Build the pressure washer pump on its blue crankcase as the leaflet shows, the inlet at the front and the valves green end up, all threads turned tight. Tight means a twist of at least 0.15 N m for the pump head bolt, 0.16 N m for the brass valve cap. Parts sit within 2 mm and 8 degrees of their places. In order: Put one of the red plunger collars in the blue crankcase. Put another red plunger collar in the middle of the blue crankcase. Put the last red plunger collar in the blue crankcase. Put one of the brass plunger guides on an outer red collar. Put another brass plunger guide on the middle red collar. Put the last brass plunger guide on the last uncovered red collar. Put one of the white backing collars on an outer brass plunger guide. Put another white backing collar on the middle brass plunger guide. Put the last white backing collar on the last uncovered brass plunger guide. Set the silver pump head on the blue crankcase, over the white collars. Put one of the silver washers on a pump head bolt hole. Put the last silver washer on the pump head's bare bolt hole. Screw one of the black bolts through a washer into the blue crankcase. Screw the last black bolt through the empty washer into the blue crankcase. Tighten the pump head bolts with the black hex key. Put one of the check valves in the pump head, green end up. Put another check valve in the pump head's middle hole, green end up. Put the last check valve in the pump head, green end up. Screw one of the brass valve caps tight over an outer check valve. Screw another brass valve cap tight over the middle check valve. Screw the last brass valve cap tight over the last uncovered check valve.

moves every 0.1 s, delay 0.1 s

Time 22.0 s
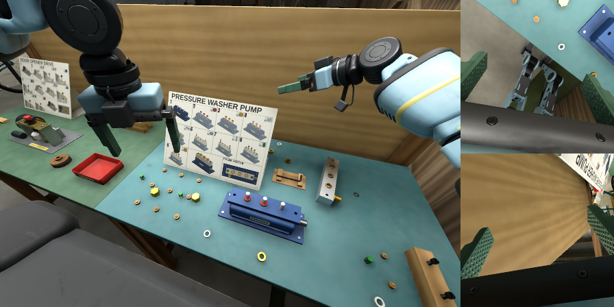C543 R550549385437547562430500429110e591537275 L460554315500600500600500509110e393485280

hold
L498499501500499500500
L496498501500498500500
L494498502500498499500
L491498502501497499500
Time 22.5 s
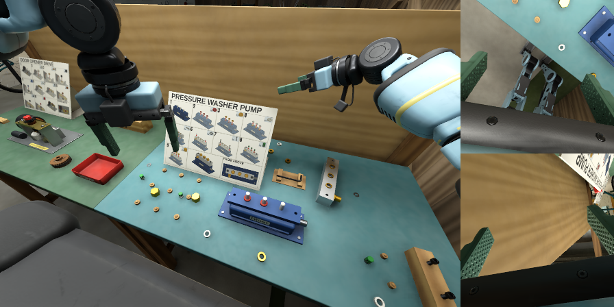C543 R550549385437547562430500429110e591537275 L459553315500600500599500511110e392485280

L489497503501496499500e491502491
L488496502501495498500e491501489
R500499500 L487495502501494498500e489504489
L485495503501494498500e487506489
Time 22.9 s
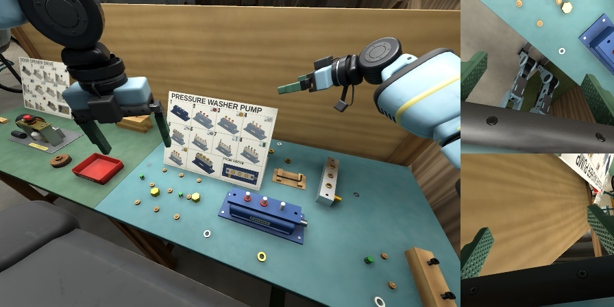C543 R550549385437547562430500429110e591537275 L455552316502600502599497517110e388486276

L483496503501494498500e486508488
L482496502501493497500e485509487
L482498501500493496500e484511487
L482498501500493496500e484512486
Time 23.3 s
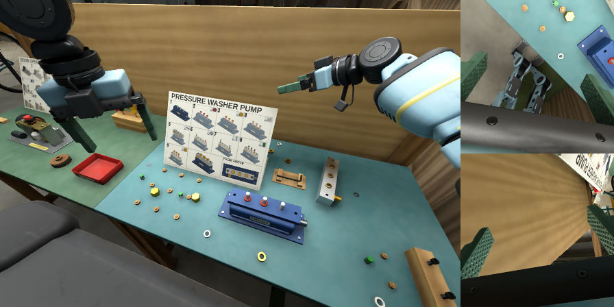C543 R550549385437547562430500429110e591537275 L447550317506600503596493526110e381490271

L482499500500493496500e483515487
L483500500500493496500e483518488
L484501499500493495500e483519488
L485503498499494494500e484522489
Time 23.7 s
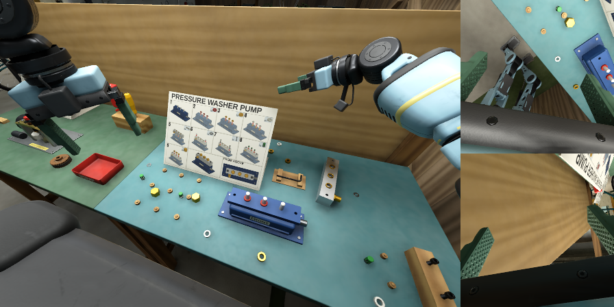C543 R550548385437547562430500429110e591537275 L439550318513599504592486536110e374497265

L487503498499495494500e485523491
L489506498498495494500e486525494
L492506498498496494500e487525496
L495508498498497494500e489527499
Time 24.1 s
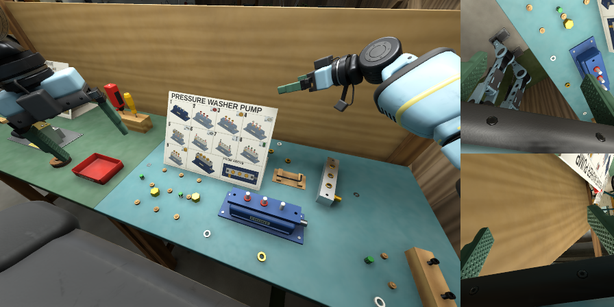C543 R550549385437547562430500429110e591537275 L434551317521598504588479544110e367507261

L498508498497498494500e491527501
L501509498497500494500e492529504
L504508499497501494500e494528507
L506508499497501495500e497525510
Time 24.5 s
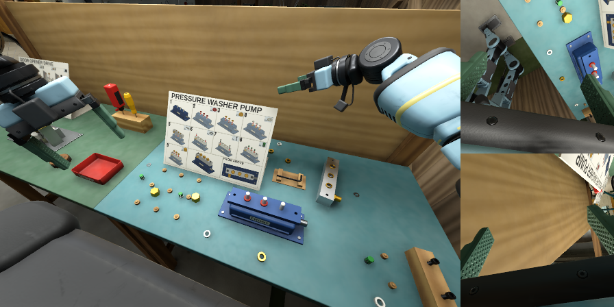C543 R550549385437547562430500429110e591537275 L432555316532595501583472548110e362520261

L509509499497502495500e499527513
L512507499498504496500e501523515
L514506499498505497500e503521518
L516505499498505498500e504519519
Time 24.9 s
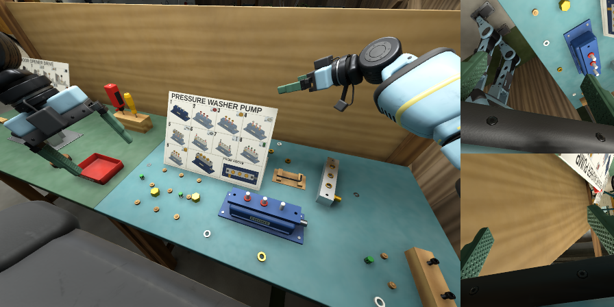C543 R550549385437547562430500429110e591537275 L436559315539592496582467546110e362531266

L517504499498506499500e507516521
L517503499499507500500e509513521
Re500499500 L517502499500507501500e510508521
L517501499500507502500e510504522
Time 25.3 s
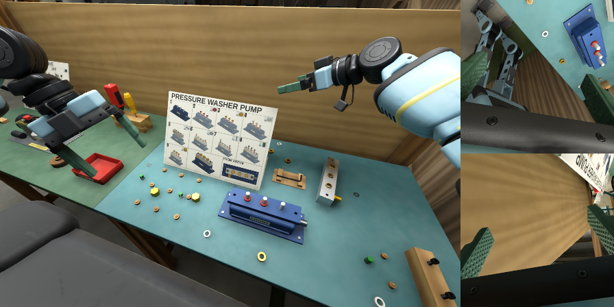C543 R550549385437547562430500429110e591537275 L443560315540591490586467539110e365538276

L518499499501508503500e513501525
L517498499501507503500e513498522
L515498499501506504500e514496521
L513497499502506505500e513493519
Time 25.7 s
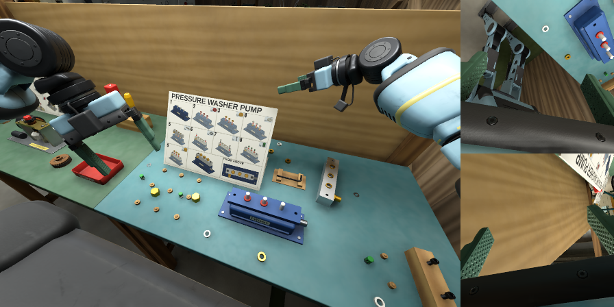C543 R550549385437547562430500429110e591537275 L450561315536593487590469530110e370539285

L511497499503506506500e511491516
L510497499503505506500e512489515
L509496500503505506500e513487514
L508496500503504506500e512486512
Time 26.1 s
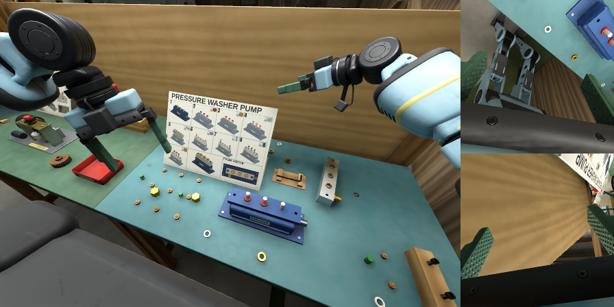C543 R550549385437547562430500429110e591537275 L456559314525596488595477520110e376535293

L506496500504504507500e512485511
L504496500504503507500e510486509
L504496501503502506500e509486507
L503496501503502505500e508487506
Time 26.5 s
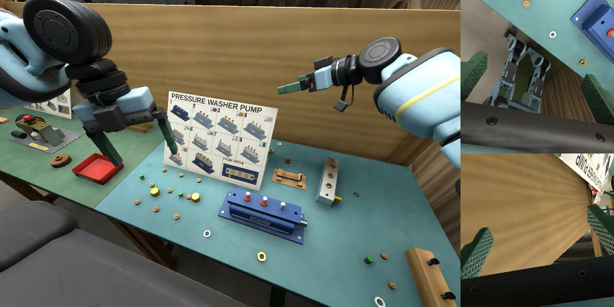C543 R550549385437547562430500429110e591537275 L458558314516598491598486514110e381528298

L502496501503502505500e508488505
Re500500500 L501497501503502505500e507488503
L501496501503501505500
L500497500503501504500e505490501
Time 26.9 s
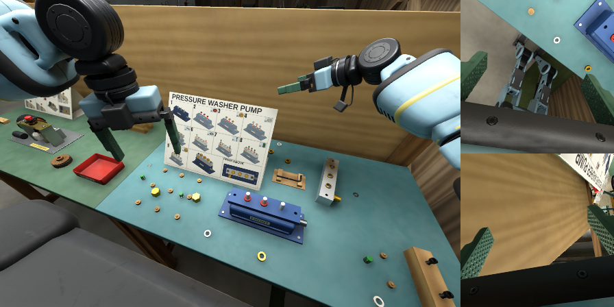C543 R550549385437547562430500429110e591537276 L460556315506600496599494510110e384523300

L500497501502501503500
L500498501501500503500
L500498501501500502500
hold
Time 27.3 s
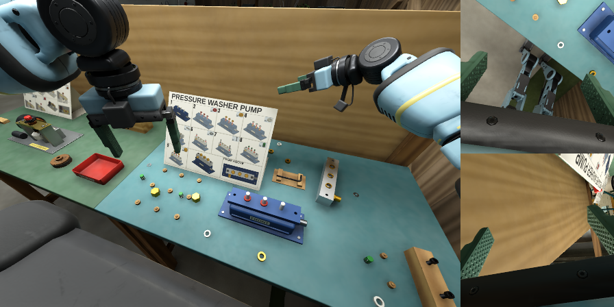C543 R550549385437547562430500429110e591537276 L460555315501600499600499509110e387520301

hold
hold
B500502498
B501505495
B501509490
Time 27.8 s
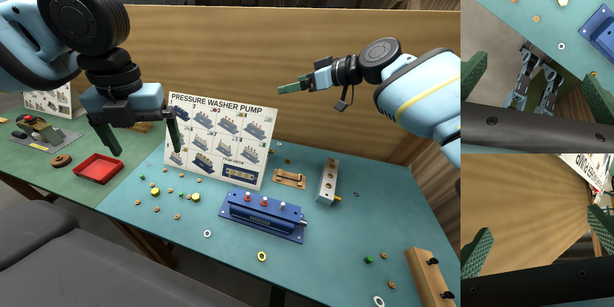C543 R550549385437547562430500429110e591537276 L460554315500600500600500509110e387520301

B501514486
B502518482
B503521478
B503524474
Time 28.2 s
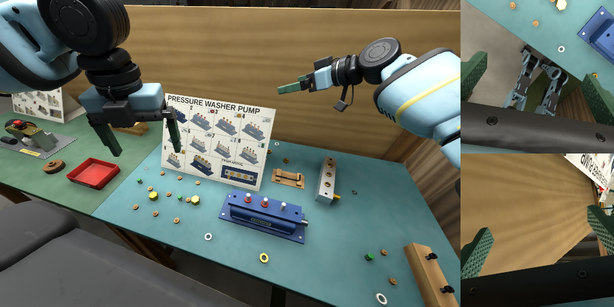C543 R550549385437547562430500429110e591537276 L460554315500600500600500509110e387520301

B503528471
B503531468
B504532466
B505534465
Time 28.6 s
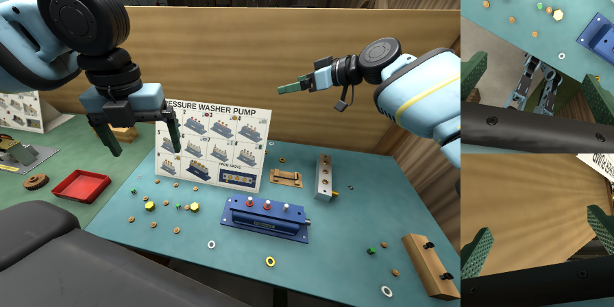C543 R550549385437547562430500429110e591537276 L460554315500600500600500509110e387520301

B505536463
B505537462
B505537461
B504537461
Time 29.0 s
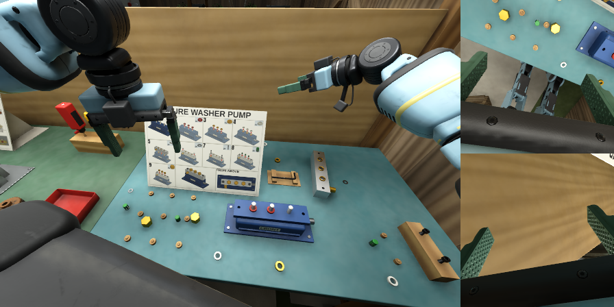C543 R550549385437547562430500429110e591537275 L460554315500600500600500509110e387519301

B504536462
B505535463
B505533465
B504532467
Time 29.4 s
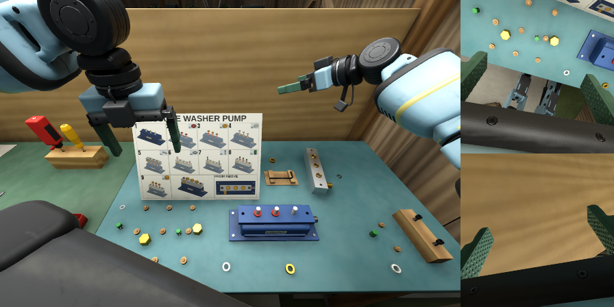C543 R550549385437547562430500429110e591537276 L460554315500600500600500509110e387520301

B503529470
B503526472
B503523476
B502520479
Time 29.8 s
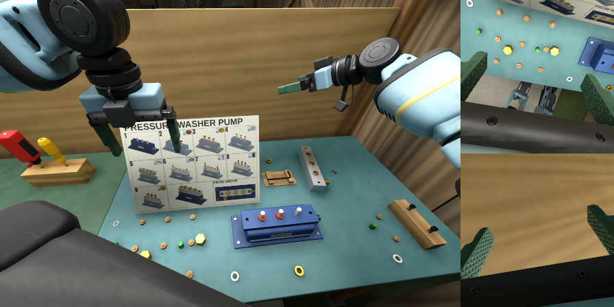C543 R550549385437547562430500429110e592537275 L460554315500600500600500509110e387520301

B502516483
B501512487
B501508492
B500504496
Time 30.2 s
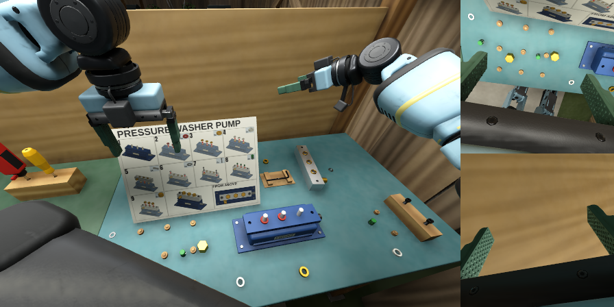C543 R550549385437547562430500429110e591537275 L460554315500600500600500509110e387520302

hold
hold
hold
hold
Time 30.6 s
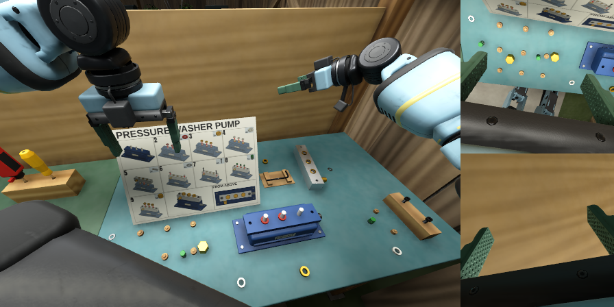C543 R550549385437547562430500429110e591537275 L460554315500600500600500509110e387520301

R502500492500499500500 L493504499500499500500
R506501481499497499500 L485509497501496500460
R511503465496492496500 L476514495502487500460
R514503450494486492500 L468519494502477501460
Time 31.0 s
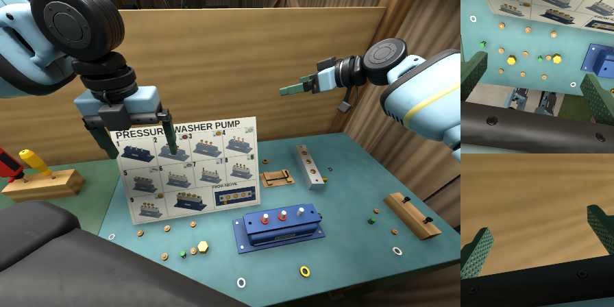C543 R551549382437547561431500428110e597538273 L458556315500600500599500511110e384521299

R517504440492480489500 L462523494502468501460
R519505434491476486500e528490479 L459525494502461501460
R520505431492474484500e525487479 L458526495502458502470
R521505431493473483500e521487481 L458527497501458502500
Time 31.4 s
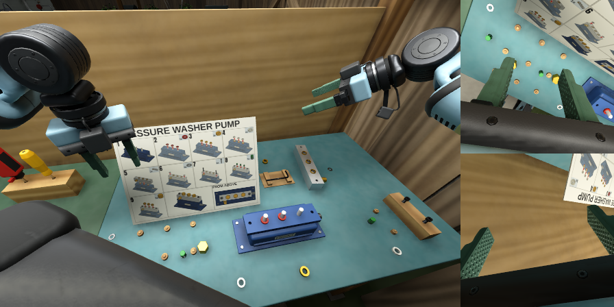C543 R557551360432561541449501414110e611536264 L443565313499600503587500549053e371531286

R523504431494472482500 L457527499501458501500
R524505432496472481500 L457529500500458500500
R524503433498472481500 L456532503500458498500
R525503434500473481500 L456536508500460497500e490520458
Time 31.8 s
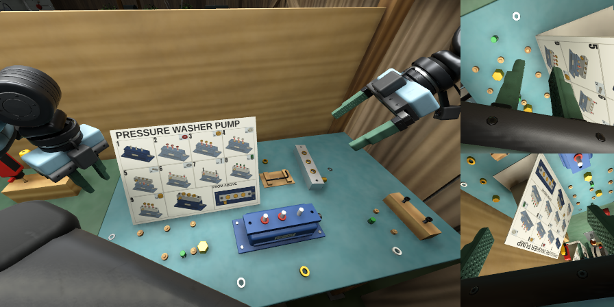C543 R567553330441580508487501401110e621531253 L424577312495600502540500592030e362542269

R526502435502473481500e521490469 L458539514500462494500e493518463
R526502436504472481500e520490466 L461540520501466490500e496514469
R526500437506472481500e520488460 L465542526504471488500e499510476
R525502439507473483500e519488455 L471544532506476486500e500509487
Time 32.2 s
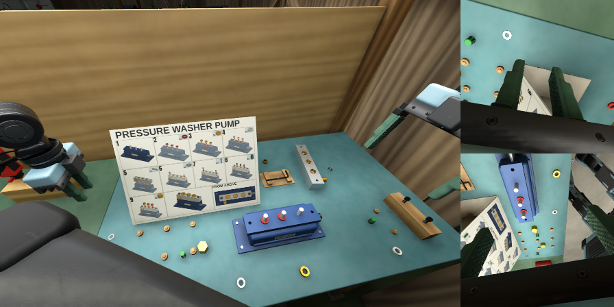C543 R579554298471595491533502406110e631528239 L403595317505600501474500597030e358549252

R523500445507475485500e517492455 L483540541509480484500e501506499
R520501454507479488500 L497535549511484482500e502503512
R514500468505485492500 L513527556513488481500e503496524
R508499481503490495500 L525518558515491481500e505488535
